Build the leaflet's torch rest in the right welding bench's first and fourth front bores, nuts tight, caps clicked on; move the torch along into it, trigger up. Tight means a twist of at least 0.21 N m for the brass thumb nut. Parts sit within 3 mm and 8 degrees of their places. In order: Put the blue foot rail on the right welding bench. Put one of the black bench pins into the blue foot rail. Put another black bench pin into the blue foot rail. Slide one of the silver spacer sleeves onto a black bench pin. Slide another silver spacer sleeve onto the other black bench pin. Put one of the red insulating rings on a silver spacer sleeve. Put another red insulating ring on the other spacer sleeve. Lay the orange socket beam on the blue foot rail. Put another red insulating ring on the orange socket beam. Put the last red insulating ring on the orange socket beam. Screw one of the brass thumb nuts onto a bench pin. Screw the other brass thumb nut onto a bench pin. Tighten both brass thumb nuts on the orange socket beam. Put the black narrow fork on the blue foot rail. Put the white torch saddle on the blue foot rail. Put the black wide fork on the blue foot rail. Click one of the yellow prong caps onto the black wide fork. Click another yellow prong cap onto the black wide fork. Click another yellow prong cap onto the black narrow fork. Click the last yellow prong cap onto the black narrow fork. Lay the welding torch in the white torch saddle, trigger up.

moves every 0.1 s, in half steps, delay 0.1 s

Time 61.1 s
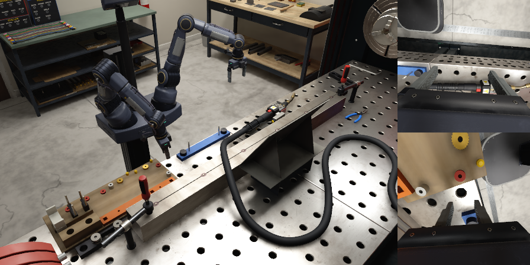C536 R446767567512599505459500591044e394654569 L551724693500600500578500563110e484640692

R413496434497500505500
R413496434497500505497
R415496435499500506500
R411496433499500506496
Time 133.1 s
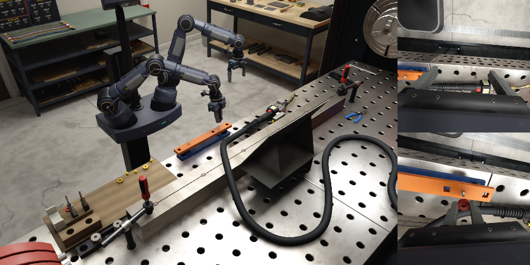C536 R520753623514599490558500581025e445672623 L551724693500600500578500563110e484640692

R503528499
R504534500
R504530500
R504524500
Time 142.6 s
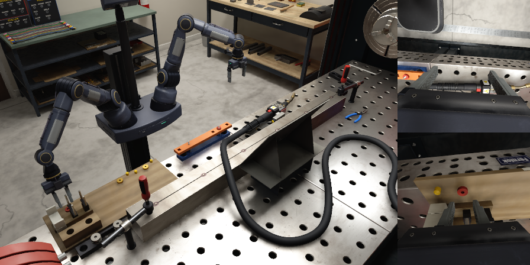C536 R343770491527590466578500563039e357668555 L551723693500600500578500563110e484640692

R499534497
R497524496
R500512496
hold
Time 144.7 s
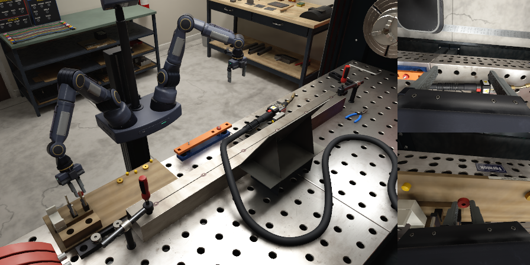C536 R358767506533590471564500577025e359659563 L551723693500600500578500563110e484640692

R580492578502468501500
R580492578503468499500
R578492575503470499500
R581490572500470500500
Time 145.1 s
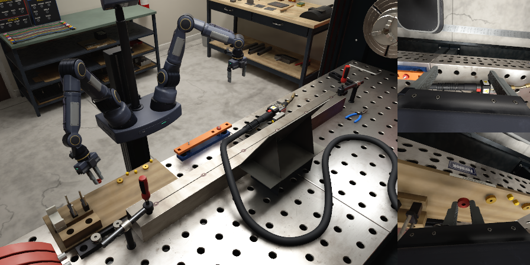C536 R375765524539590480545500589025e360651571 L551723693500600500578500563110e484640692

R585490570502470501500
R585492565503470499500
R586492563503470499500
R587490562500470500500
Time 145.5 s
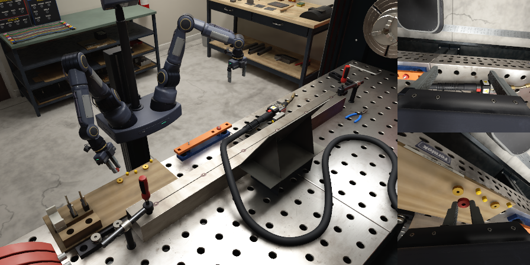C536 R394762540543590490523500597025e362647578 L551723693500600500578500563110e484640692

R591490559500470500500
R593490558502470501500
R593490556502470501500
R592488553501470498500
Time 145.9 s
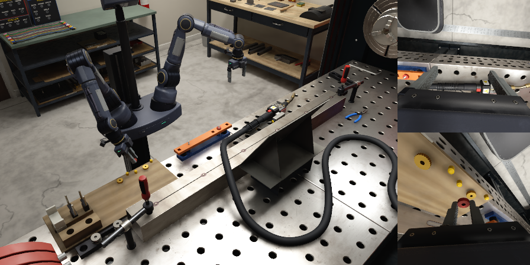C536 R414760554543590500501500600025e366645580 L551723693500600500578500563110e484640692

R595488555501470498500e495474550
R595490552500470500500e503476548
R597490551500470500500
R597490551501470498500
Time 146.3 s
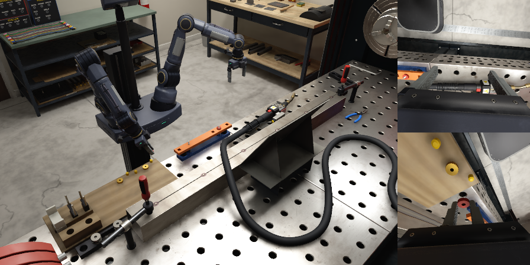C536 R434758566542590509478500598025e376644580 L551724693500600500578500563110e484640692

R598488550501470498500
R597490547500472500500
R601490549500472500500
R596490546500472500500
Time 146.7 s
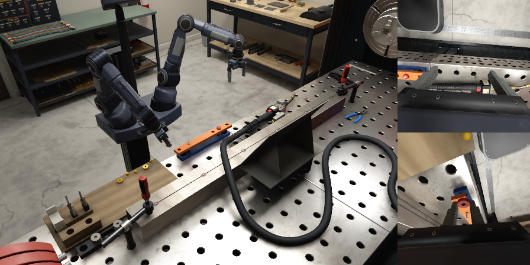C536 R455755578539590519457500590025e389646579 L551723693500600500578500563110e484640692

R590490543501472498500
R582492538501476498500e516482541
R566494529500482500500
R554496523500486500500
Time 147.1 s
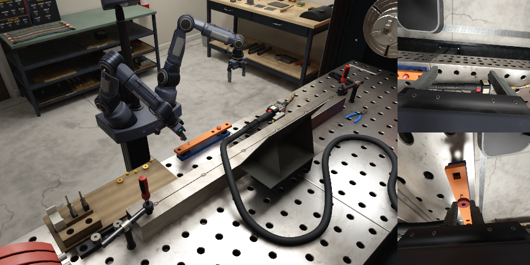C536 R473753588535590526441500581025e402650580 L551723693500600500578500563110e484640692

R531498510500492500500
hold
hold
hold
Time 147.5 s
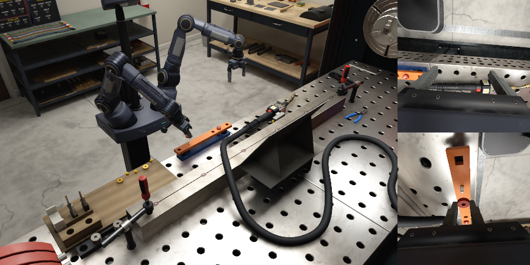C536 R478752590534590528437500577025e407651581 L551724693500600500578500563110e484640692

hold
R505502496
R507502495
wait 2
R505500496
hold
R505504496
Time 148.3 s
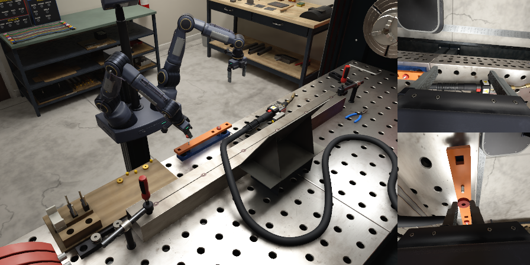C536 R478752590534590528437500578025e408651581 L551724693500600500578500563110e484640692

R503516495
R503528495
R503530495
R502530496
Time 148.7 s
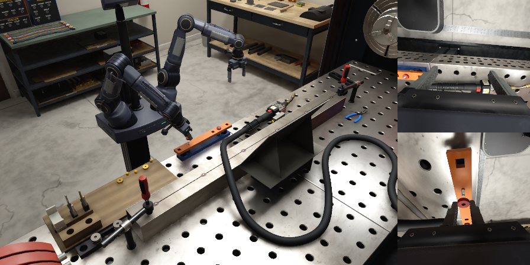C536 R478756590534590528437500578025e409653580 L551724693500600500578500563110e484640692

R504526497
R505520496
hold
hold
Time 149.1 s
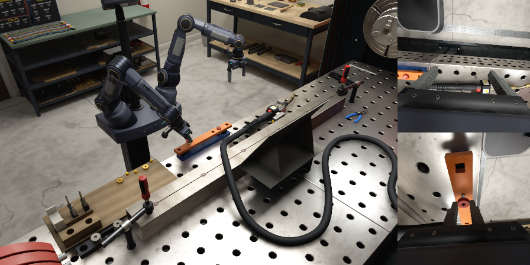C536 R478760590534590528437500577025e410655578 L551723693500600500578500563110e484640692

R503508495
hold
R503504495500500500500
R503510495
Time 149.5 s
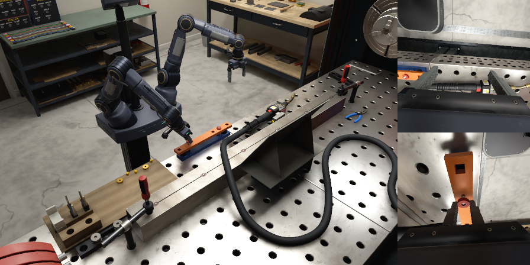C536 R478761590534590528437500577025e411656577 L551724693500600500578500563110e484640692

R503520495
R503524495
R503520495500500500510
R503512495
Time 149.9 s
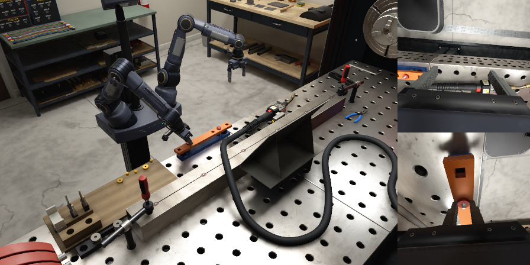C536 R478764590534590528437500577025e412657576 L551724693500600500578500563110e484640692

R503510495499500502500
hold
hold
hold
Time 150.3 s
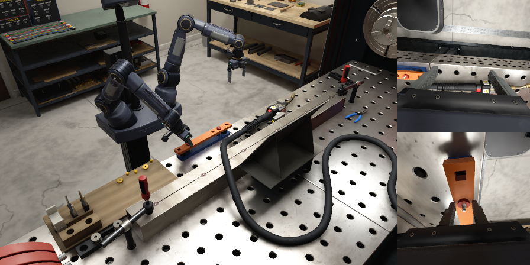C536 R478765589534590528437500577035e412658575 L551724693500600500578500563110e484640692

hold
R504502497
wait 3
R505486496
R498470492
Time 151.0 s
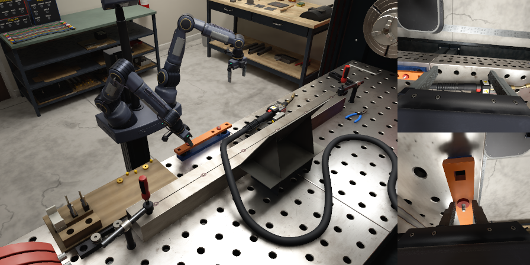C536 R478765590534590528437500577035e413658576 L551724693500600500578500563110e484640692

R471468475497500505500
R441474454493500508503
R421488440492500510500
R412504436491500511500e415446538
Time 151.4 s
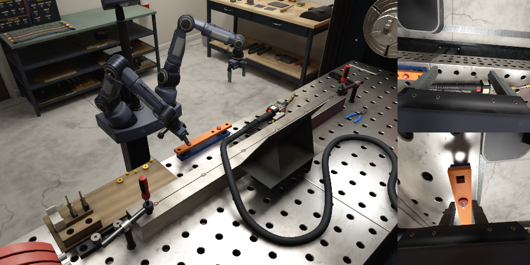C536 R471758585531591525437500578035e406653578 L551724693500600500578500563110e484640692

R409510434491500513500
R405510432491500513504
R406508430491500513500
R406508430491500513500
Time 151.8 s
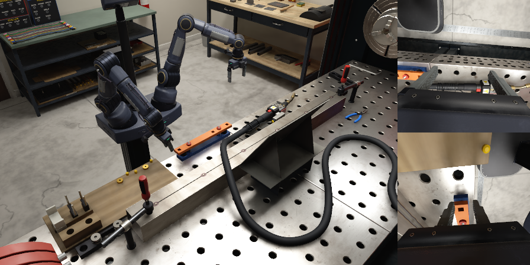C536 R450759571524595519437500578039e396649577 L551723693500600500578500563110e484640692

R404510429491500513500
R408510431491500513500
R403508428490500515500
R406508430491500513503
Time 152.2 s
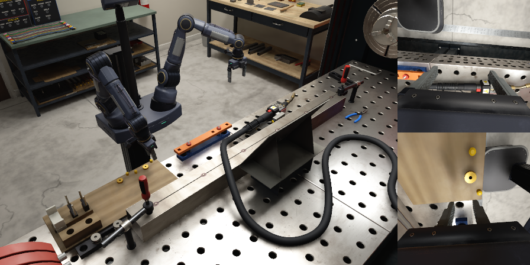C536 R429761557515598513437500578039e388648576 L551724693500600500578500563110e484640692

R404508429491500513500e431468542
R404506429491500513500e436470542
R410506432489500512500e438472539
R413508434489500512500
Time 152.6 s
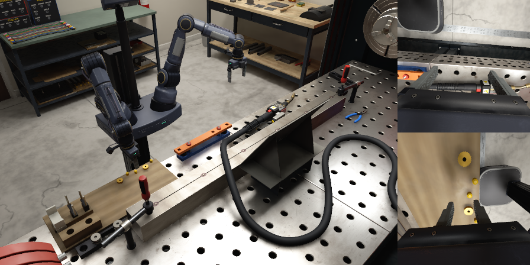C536 R408762544507600506437500577042e383648575 L551724693500600500578500563110e484640692

R436506451492500510500
R458502465496500507500
R479500479
hold
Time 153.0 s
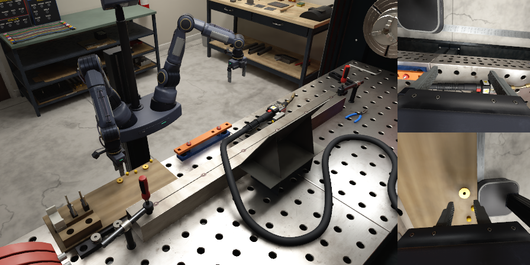C536 R394763534501600501437500577042e380649573 L551723693500600500578500563110e484640692

hold
hold
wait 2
R497502494
hold
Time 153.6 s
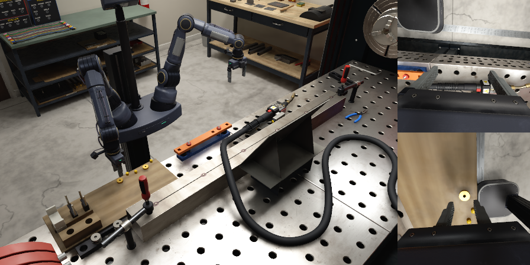C536 R393763533500600500437500577042e380649573 L551723693500600500578500563110e484640692

R498500492
hold
hold
R498510495
R498524495
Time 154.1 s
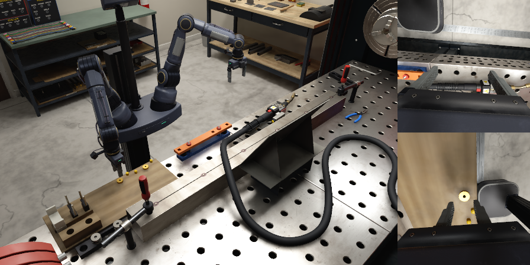C536 R393763533500600500437500577042e379649573 L551723693500600500578500563110e484640692

R497540496
R497550496
R498550495
R499544493
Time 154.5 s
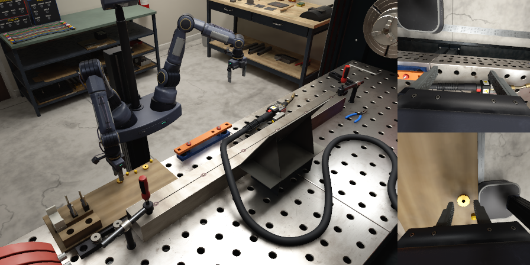C536 R393772534500600501437500577042e382652568 L551723693500600500578500563110e484640692

R499532493
R498522495
hold
hold
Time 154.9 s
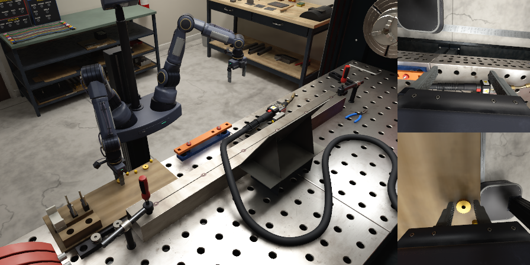C536 R393778534500600500437500577042e384656564 L551723693500600500578500563110e484640692

R499502493500500500460
R499502493500500500460
R499502493499500502460
hold
R498504495500500500463
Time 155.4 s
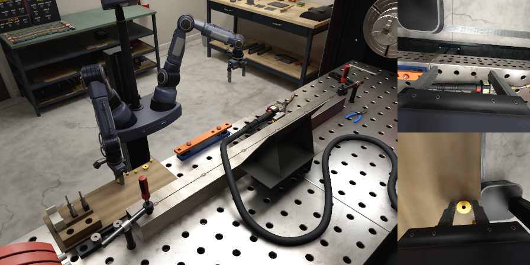C536 R393778534500600500437500577030e384656564 L551723693500600500578500563110e484640692

hold
hold
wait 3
R498488495
R504472497
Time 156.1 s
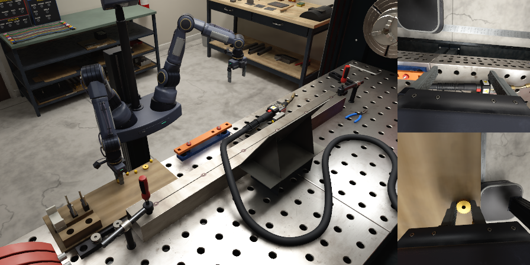C536 R393778534500600500437500577028e384656564 L551723693500600500578500563110e484640692

R524456511
R547450526
R569460540
R580474549
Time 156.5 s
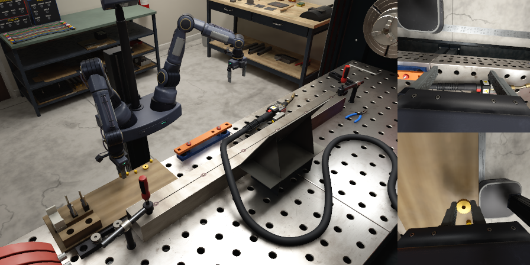C536 R398769538501600500437501577028e383651571 L551723693500600500578500563110e484640692

R586480554e496452578
R586482554e496456578
R588482555
R588480555
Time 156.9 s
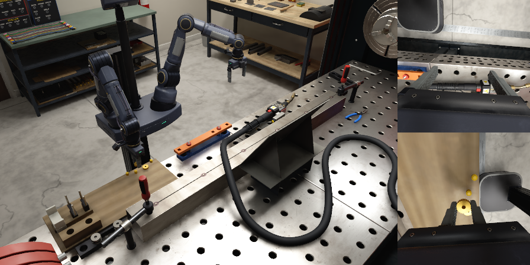C536 R416764550500600500437500577028e392647579 L551723693500600500578500563110e484640692

R588480555
R590482556
R589482554
R592480557
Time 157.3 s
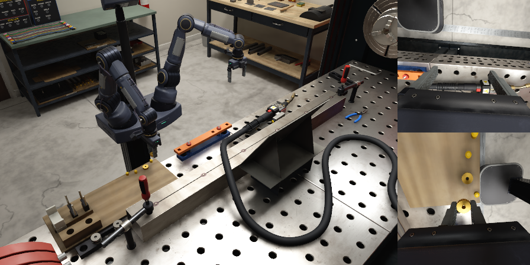C536 R435760564500600500437500577028e400646586 L551723693500600500578500563110e484640692

R590480556
R592480557e500474571
R591480559e502476572
R589482558e499478568
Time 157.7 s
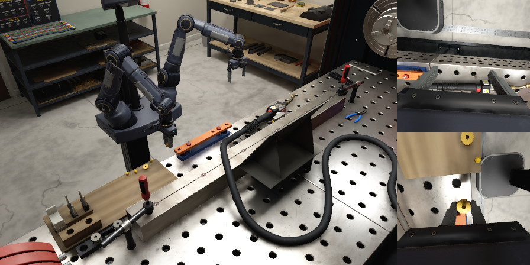C536 R454756577500600500437500577028e409646593 L551723693500600500578500563110e484640692

R590482556
R593482558
R592480560
R591482559
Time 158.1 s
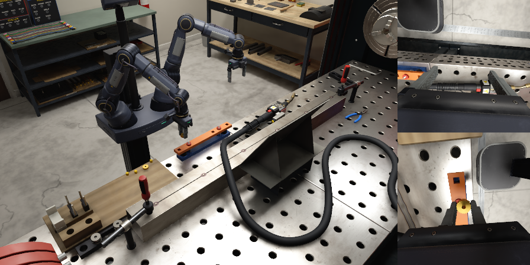C536 R473752590500600500437500577028e419649601 L551724693500600500578500563110e484640692

R592482560
R592482560
R591482559e512500569
R594480561e516506570
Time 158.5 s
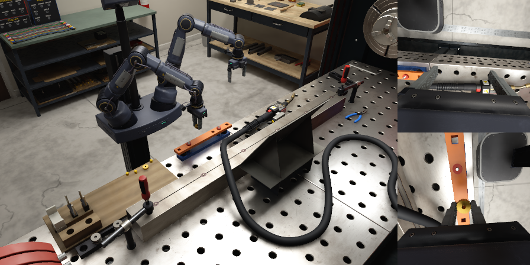C536 R492747604500600500437500577028e430656608 L551724693500600500578500563110e484640692

R595480559e520512568
R592486557e521516562
R586508552e522522560
R572530540
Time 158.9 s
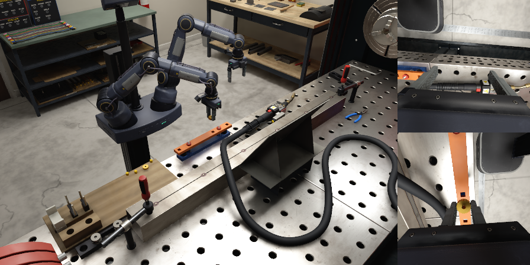C536 R511743618499600500437500577028e442668616 L551723693500600500578500563110e484640692

R547538523
R521534507
R510520499
R509508496
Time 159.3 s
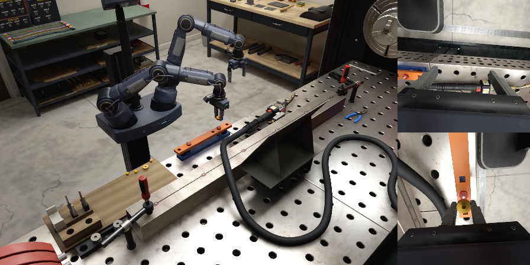C536 R519750624500600500437500577028e449678619 L551724693500600500578500563110e484640692

hold
R508500498
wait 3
R509500500
hold
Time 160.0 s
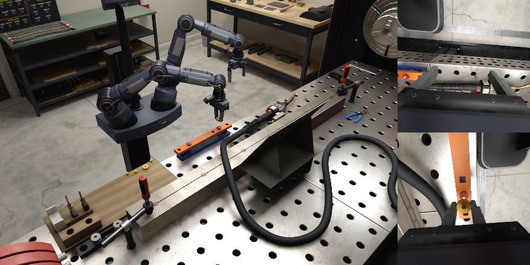C536 R520751624500600500437500577028e449679619 L551724693500600500578500563110e484640692

hold
hold
R508510498
R508520498
R508532498
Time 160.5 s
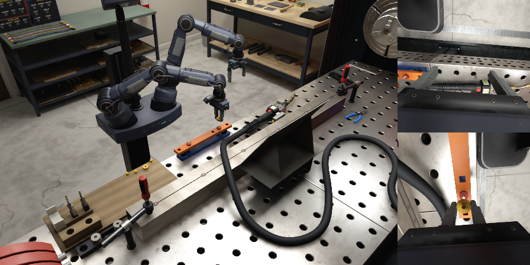C536 R520752624500600500437500577028e449679619 L551724693500600500578500563110e484640692

R506536497
R506530497
R507522499
R509518500
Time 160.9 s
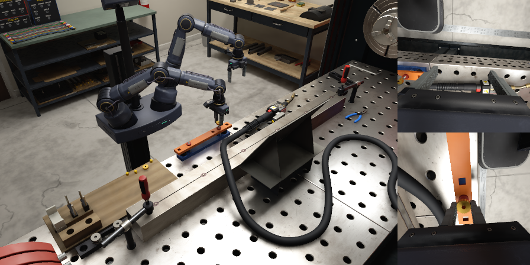C536 R519758624500600500437500577028e450681619 L551724693500600500578500563110e484640692

R508514498
hold
hold
hold
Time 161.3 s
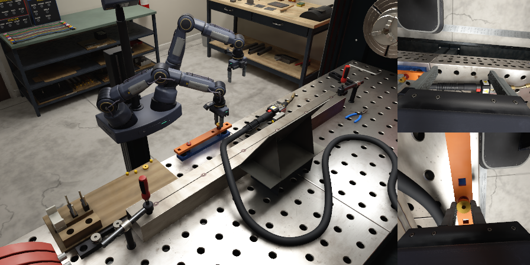C536 R520761624500600500437500577028e451682619 L551724693500600500578500563110e484640692

R507504499500536500500
R507506499500570500500
R507506499502582501500
R505506498502584501500
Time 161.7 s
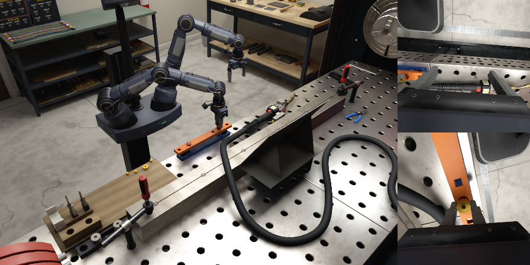C536 R520761624501600500458501591028e451682620 L551724693500600500578500563110e484640692

R505506498499582502500
R505504498501582503500e474458559
R507504499502582501500
R507504499500578500500
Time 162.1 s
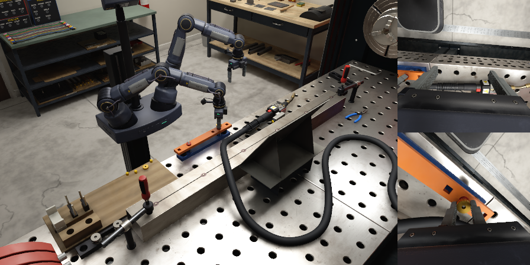C536 R520762624500600500519500598028e451683624 L551724693500600500578500563110e484640692

R507504499500548500500
R507504499502518501500
hold
hold
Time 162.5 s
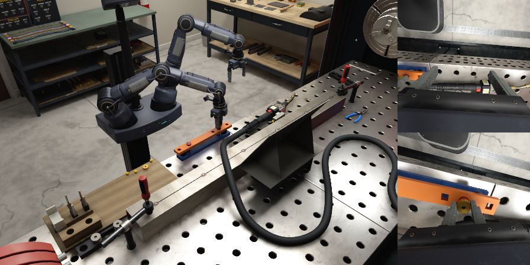C536 R520762624500600500554500584028e451684626 L551724693500600500578500563110e484640692

R507504499500498500510
hold
hold
hold
